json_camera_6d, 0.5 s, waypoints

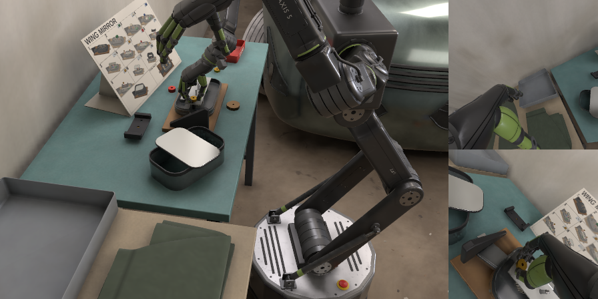R -103 -176 1623, 0 77 63, -99 7 -9, 16, tips 16 32 124, 24 61 126, 7 65 125, -10 40 60, -21 40 54. L -56 -189 922, -1 77 64, 100 -5 7, 96, tips 15 12 123, 21 -106 124, 4 -106 125, -13 -107 122, -28 -104 102. Base. Camera 1791, 1 -77 -63
{"right": {"position": [-0.103, -0.176, 1.623], "rotation": [0.113, 0.630, -0.768, -0.994, 0.069, -0.089], "gripper": 0.016, "thumb": [0.016, 0.032, 0.124], "index": [0.024, 0.061, 0.126], "middle": [0.007, 0.065, 0.125], "ring": [-0.010, 0.040, 0.060], "little": [-0.021, 0.040, 0.054]}, "left": {"position": [-0.056, -0.189, 0.922], "rotation": [-0.088, -0.633, 0.769, 0.996, -0.051, 0.073], "gripper": 0.096, "thumb": [0.015, 0.012, 0.123], "index": [0.021, -0.106, 0.124], "middle": [0.004, -0.106, 0.125], "ring": [-0.013, -0.107, 0.122], "little": [-0.028, -0.104, 0.102]}, "base": [0.000, 0.000, 0.000]}

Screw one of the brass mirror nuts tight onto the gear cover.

{"right": {"position": [-0.106, -0.177, 1.622], "rotation": [-0.842, 0.339, -0.419, -0.539, -0.537, 0.649], "gripper": 0.001, "thumb": [0.017, 0.052, 0.117], "index": [0.021, 0.048, 0.121], "middle": [0.006, 0.054, 0.121], "ring": [-0.010, 0.042, 0.057], "little": [-0.021, 0.041, 0.051]}, "left": {"position": [-0.057, -0.189, 0.922], "rotation": [-0.088, -0.633, 0.769, 0.996, -0.051, 0.073], "gripper": 0.096, "thumb": [0.015, 0.012, 0.123], "index": [0.021, -0.106, 0.124], "middle": [0.004, -0.106, 0.125], "ring": [-0.013, -0.107, 0.122], "little": [-0.028, -0.104, 0.102]}, "base": [0.000, 0.000, 0.000]}
